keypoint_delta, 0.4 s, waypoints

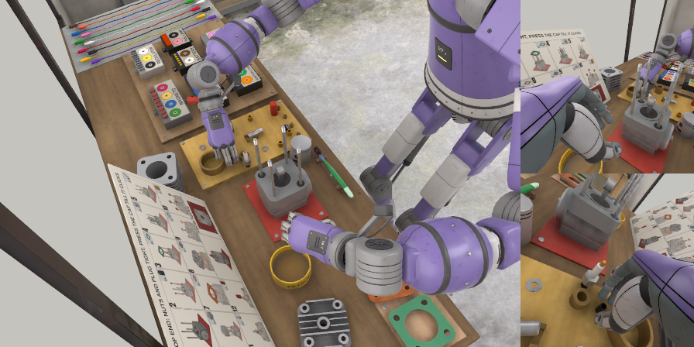R -176 868 706, 2 100 -6, 23 -6 -97, 18, tips 15 30 125, 24 63 125, 6 63 125, -10 40 66. L 18 738 417, 2 78 62, 97 14 -21, 28, tips 15 -25 125, 21 -69 125, 4 -68 125, -13 -69 122. Base. Camera 891, -9 80 59, 99 11 0

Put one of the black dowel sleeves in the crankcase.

R500507500501500496499500504t500503500i500498500m500498500r500499500 L500500500505501499496500501t500500500i500501500m500500500
